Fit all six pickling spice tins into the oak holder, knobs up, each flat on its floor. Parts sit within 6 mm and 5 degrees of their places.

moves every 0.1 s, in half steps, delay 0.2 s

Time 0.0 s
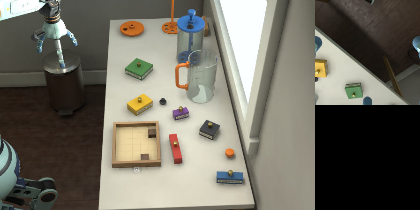C544 R406768605500600501468500595142t500418647i571541647m429541647e354694536

hold
B503497502
B510491508
B520483516
B527476522
B531472524
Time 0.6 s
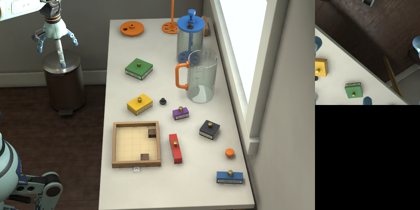C544 R408768605501600500467500594142t500418647i571541647m429541647e357694535

B532472524
B527476521
B519483516
B510492508
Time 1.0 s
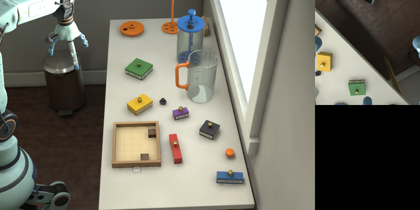C544 R420768602500600501460499592142t500418647i571541647m429541647e372694529

hold
B499500500
B500499501
B502498502
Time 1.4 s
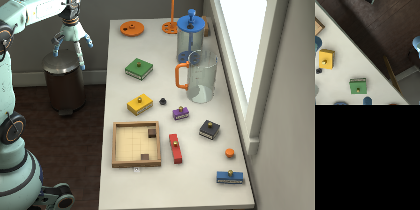C544 R423768602500600501458500591142t500418647i571541647m429541647e380694527

B503497502
B504496503
B505496503
B505496504
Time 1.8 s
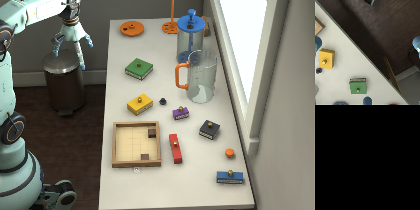C544 R424768601500600501458500591142t500418647i571541647m429541647e380694527

B505495504
B506495505
B506494505
B507494505
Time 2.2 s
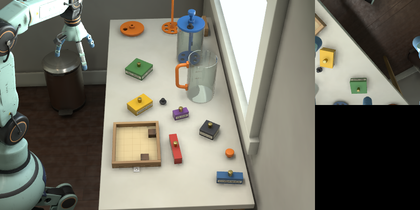C544 R426768601500600501457500590142t500418647i571541647m429541647e383694526

B507493505
B507493506
B508493506
B508493506
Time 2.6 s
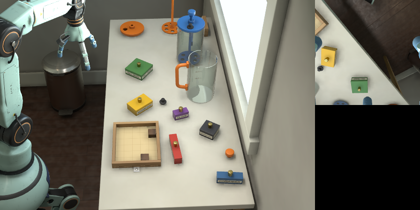C544 R428768601500600501455500589142t500418647i571541647m429541647e387694525

B508493507
B508493507
B508493506
B508493506
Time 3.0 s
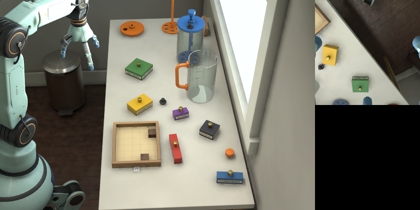C544 R431768600500600501453500588142t500418647i571541647m429541647e391694524

B508493506
B508493506
B507493506
B507493506
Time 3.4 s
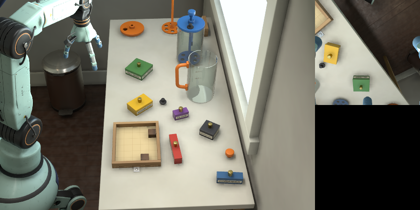C544 R435768600500600501452500588142t500418647i571541647m429541647e396694523

B507494506
B506494505
B506495505
B506495504
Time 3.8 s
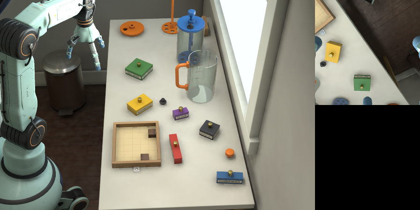C544 R437768600500600501450500587142t500418647i571541647m429541647e400694522

B505496504
B504496503
B504496503
B503497503
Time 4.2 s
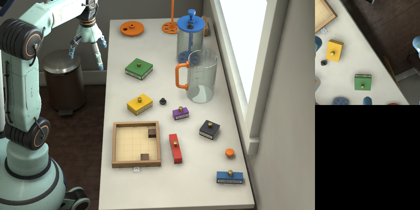C544 R439768600500600501449500586142t500418647i571541647m429541647e403694521

B502498502
B502499501
hold
hold
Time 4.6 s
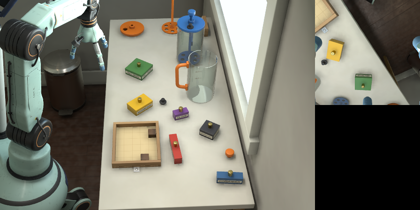C544 R440768600500600501449500586142t500418647i571541647m429541647e405694521

hold
hold
hold
hold
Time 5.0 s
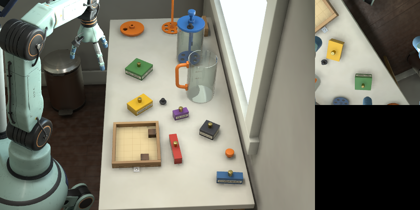C544 R441768600500600501448500586142t500418647i571541647m429541647e405694521

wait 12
R501500501t500501500i499500500m501500500
R505500509t500512500i490494500m510494500
R510500518
R519500526t500510499i491495499m509495499
R524500535t500507499i491495499m509495499
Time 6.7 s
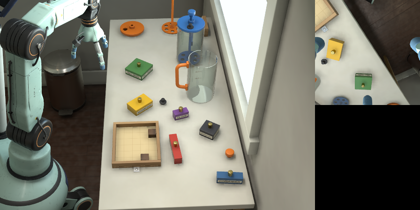C544 R441768601500600501448500586133t500425647i565537647m435537647e406694522

R528502542500502500500t500506500i490495500m510495500
R530502545t500505500i490494500m510494500
R532500547t500506500i489494500m511494500
R533500548t500507500i490494500m510494500
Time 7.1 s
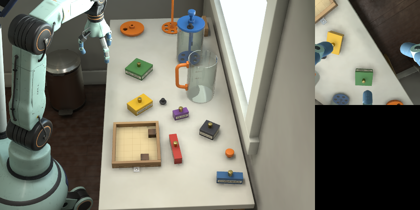C544 R447768609500600500449500586109t500435647i553531647m447531647e409695530

R533502548501502499500t500508500i490494500m510494500
R532504547t500509500i490494500m510494500
R532506547t500509500i490494500m510494500
R530506548t500509500i490494500m510494500
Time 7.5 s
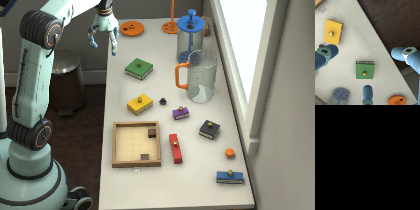C544 R454768619500600500450500587084t500444647i541524647m459524647e414698541

R532508550500502500500t500511500i490494500m510494500
R532510547t500512500i490494500m510494500
R532514547t500512500i496497500m504497500
R530516545t500512500i496498500m504498500
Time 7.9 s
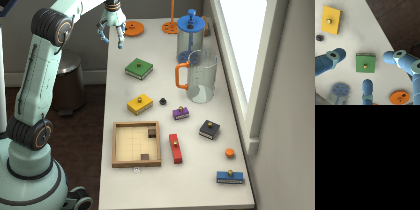C544 R461769630500600500451500587057t500457647i529517647m471517647e420704552

R530518545501502499500t500502500i495497499m505497499
R530520545t500510496i483490493m517490493
R529524544t500504499i496498499m504498499
R529528541t500514496i488493494m512493494
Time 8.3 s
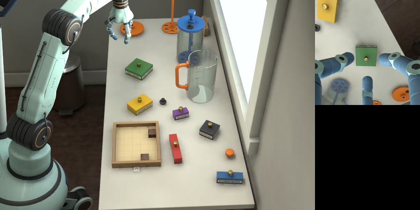C544 R467773639500600500451500587040t500467646i523513646m477513646e425711562

R526532538t500500502i509505503m491505503
R524536538500502500500
R522540537i510506504m490506504
R522542534
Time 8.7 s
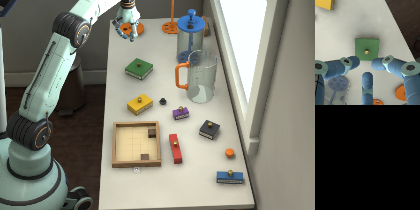C544 R473779648500600500452500588025t500476645i517509644m483509644e430720572

R520544528
R516548523
R513550520
R513552518
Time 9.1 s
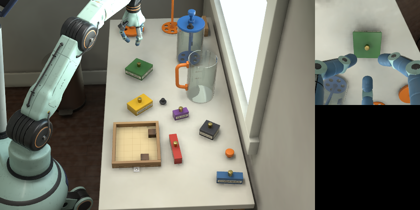C544 R478788655500600500452500588038t500473646i523514646m477514646e434730580

R511554515
R507556510501502499500
R504550507
R503544503
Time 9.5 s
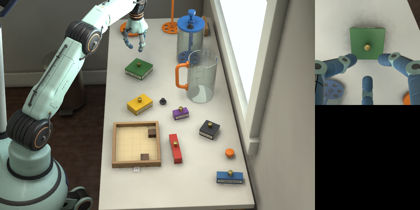C544 R480800659500600500452500588038t500473646i524514646m476514646e436736584

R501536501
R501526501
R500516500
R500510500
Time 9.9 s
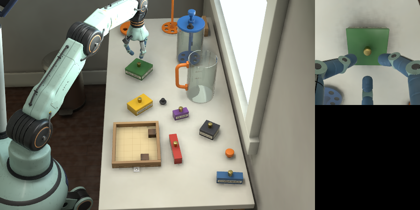C544 R481809660500600500453500588038t500473646i524514646m476514646e437738585

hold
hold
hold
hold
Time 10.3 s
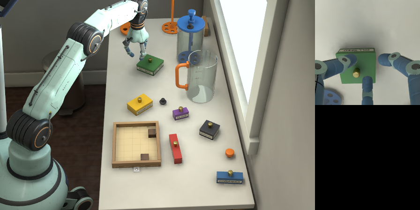C544 R481811660500600500453500588038t500473646i524514646m476514646e437738585

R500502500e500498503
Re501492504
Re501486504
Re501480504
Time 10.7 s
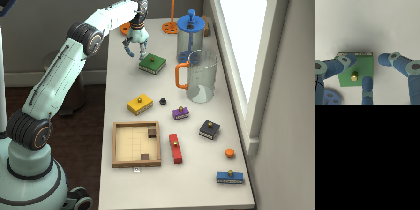C544 R481811660500600500453500588038t500473646i524514646m476514646e437738585

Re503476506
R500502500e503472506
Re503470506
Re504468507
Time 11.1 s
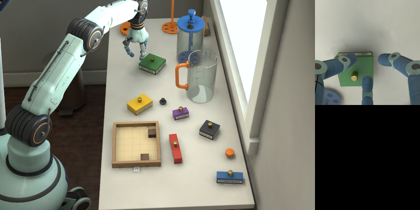C544 R481811660500600500453500588038t500473646i524514646m476514646e438734585

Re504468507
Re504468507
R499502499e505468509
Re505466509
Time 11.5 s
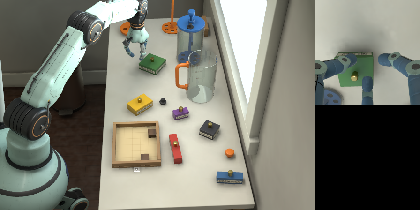C544 R481811660500600500453500588038t500473646i524514646m476514646e439727587

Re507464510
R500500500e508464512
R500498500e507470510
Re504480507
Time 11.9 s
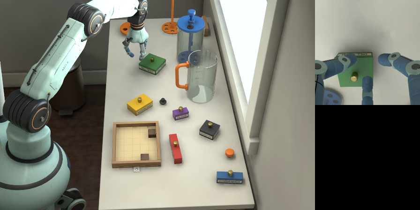C544 R481811660500600500453500588038t500473646i524514646m476514646e440720588

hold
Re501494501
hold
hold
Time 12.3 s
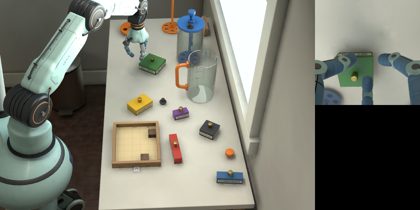C544 R481811660500600500453500588038t500473646i524514646m476514646e441716590

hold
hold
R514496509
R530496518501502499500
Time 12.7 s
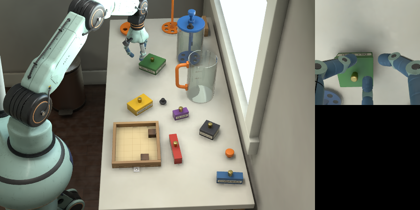C544 R481811660500600500453500588038t500473646i524514646m476514646e441715590

R547498528503502497500
R554500532503502497500
R548500529504504499500
R538500525
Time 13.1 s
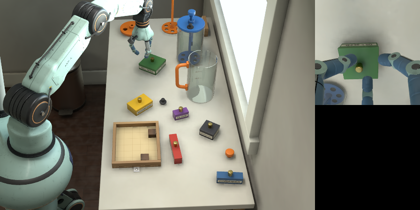C544 R488811664501600501454499589038t500473646i524514646m476514646e443721592

R526500517503502497500
R517500509
hold
hold
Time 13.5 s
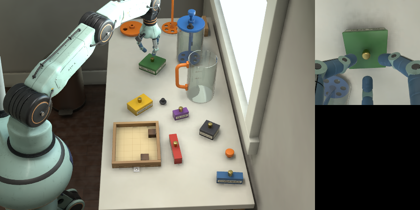C544 R495811669502600503456498590038t500473646i524514646m476514646e447733595

R501500501
hold
R500500500
hold
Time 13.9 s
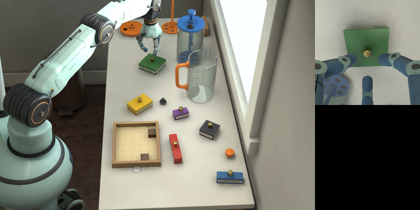C544 R496811669502600503456498590038t500473646i524514646m476514646e448735595

R500502500t500504500i496498500m504498500
R501522501
R501542501t500504500i496498500m504498500
R500550500t500504500i496498500m504498500
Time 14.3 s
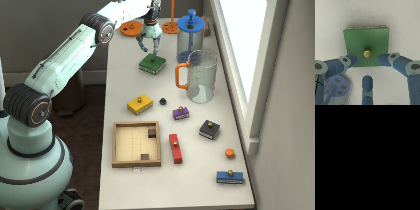C544 R496811669503600504456498590035t500475646i522513646m478513646e448735595

R500546500t500504500i496498500m504498500
R501534501t500504500i496497500m504497500
R501524501t500504500i496497500m504497500
R500512500t500504500i496497500m504497500
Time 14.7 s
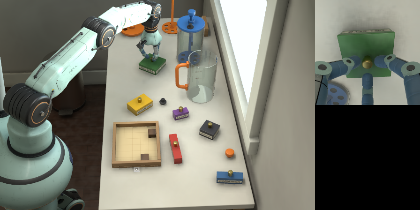C544 R496821669502600503456498590024t500480646i517510647m483510647e448740596

Rt500504500i496498500m504498500
Rt500504500i496498500m504498500
Rt500501500i499500500m501500500
Rt500510495i486492492m514492492
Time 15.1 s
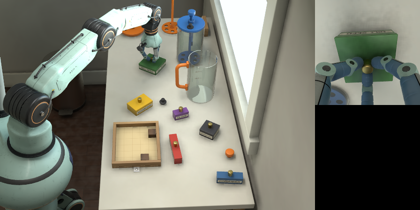C544 R496824669503600503456498590015t500484647i513508647m486508647e448741596

Rt500520487i474485480m526485480
Rt500527481i466481470m534481470
Rt500526483i467481472
Ri468481472m532482472
hold
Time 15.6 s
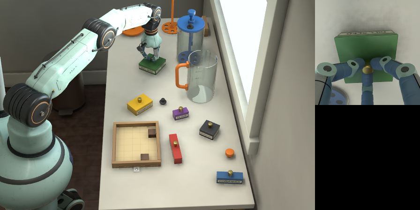C544 R496824669502600503456498590010t500487645i511507646m488507646e448741596

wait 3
R500478500
R500458494
R496446474500506500500
R493442450500510500500
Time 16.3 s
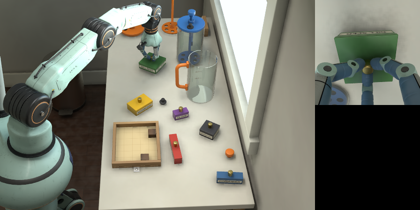C544 R496821669503600503456498590010t500487645i512507646m488507646e448741596

R490446426499516501500
R488458406500520503500
R485472394500522503500
R484482393497522503500
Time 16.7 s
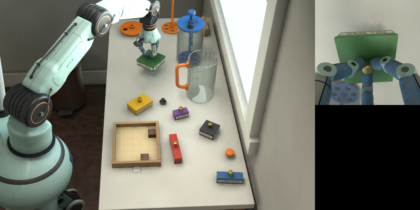C544 R494810657503600503464498593010t500487645i512507646m488507645e447721589

R486490392497522503500
R486494392497522503500
R487496393497522503500
R485496394497522503500
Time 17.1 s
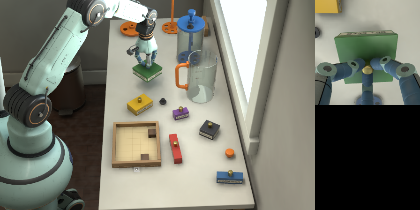C544 R491807634502600503480497598010t500487645i512507646m488507645e445701575

R485498394497522503500
R485498394496522501500
R485498394497522500500
R484498393499524501500
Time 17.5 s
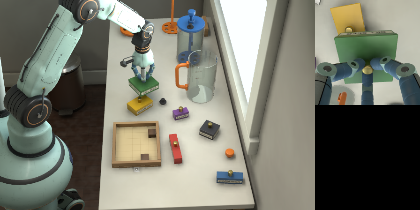C544 R488807610501600502497498600010t500487645i512507646m488507645e442689563

R486498392497524503500
R487498393497522503500
R485498394499522501500
R484498393497522500500
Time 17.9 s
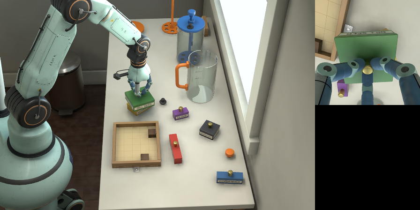C544 R485807587500600501514499599010t500487645i512507646m488507645e438681552

R484498393497522500500
R485498394499522501500
R485500394499522501500
R485502394497522500500
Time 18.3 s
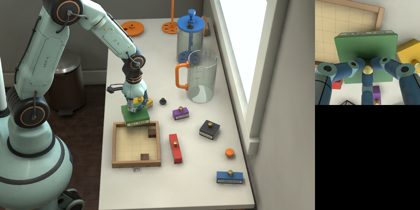C544 R482807564500600501530499595010t500487645i512507646m488507645e434676541

R486506404497520500500
R490510420499518501500
R494518440499512501500
R496522460499508499500
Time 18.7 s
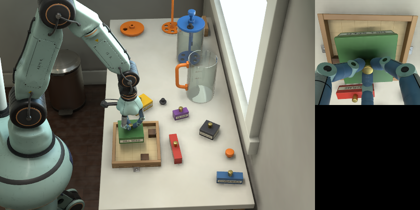C544 R478808542500600501545499589010t500487645i512507646m488507645e431673533

R497520479
R498516491
R500508497
hold
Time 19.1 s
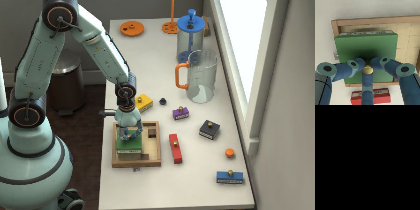C544 R478812535500600501549499587010t500487645i512507646m488507645e434674530

hold
Rt500524485i468480471m533483473
R500500500
R497502497
R495506494501502499500
